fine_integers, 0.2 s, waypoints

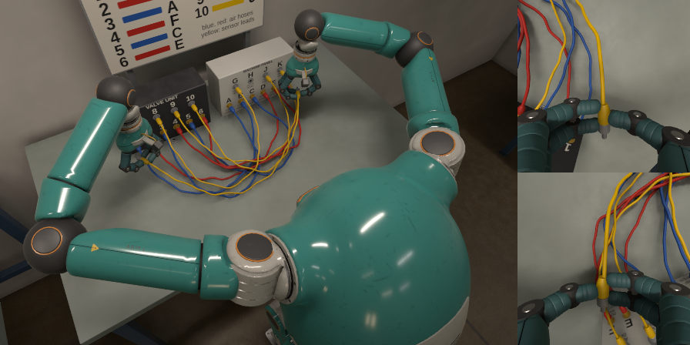R 483 -175 142, 1 -1 -100, 46 89 -1, 7, tips 0 -13 128, 12 10 130, -12 11 130. L 483 305 143, 2 0 -100, -43 90 0, 7, tips 0 13 129, 12 -11 131, -12 -11 131. Base. Camera -86 341 850, 46 -32 -83, -53 -85 3
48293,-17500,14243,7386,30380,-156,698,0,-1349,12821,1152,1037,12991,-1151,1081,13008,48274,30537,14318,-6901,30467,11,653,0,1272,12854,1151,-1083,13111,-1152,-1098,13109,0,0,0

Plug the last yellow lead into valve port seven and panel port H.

50888,-14259,13744,4977,30795,38,0,0,-504,12314,1152,265,12600,-1152,319,12647,51262,28915,13710,-4495,30872,-20,0,0,269,12255,1152,-103,12590,-1151,-162,12598,14,0,-1
